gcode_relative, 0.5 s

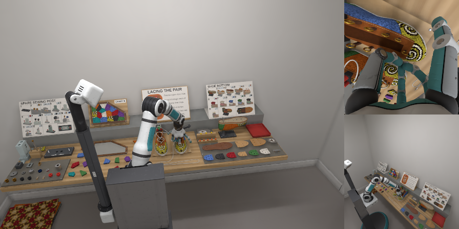R 541 -263 100, 23 2 -97, -83 52 -19, 4, tips 0 -10 133, 93 -30 143, 6 8 132, -7 8 134, -98 -32 141. Base. Camera -838 -131 1203, 85 -6 -53, -10 -99 -5

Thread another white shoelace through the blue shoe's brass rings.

G91 G1 X-0.4 Y0.1 Z2.2 A0.0 B0.0 C0.0 S0.0
M100 (index) -1.2 0.3 0.3
M100 (little) 3.6 1.4 2.2
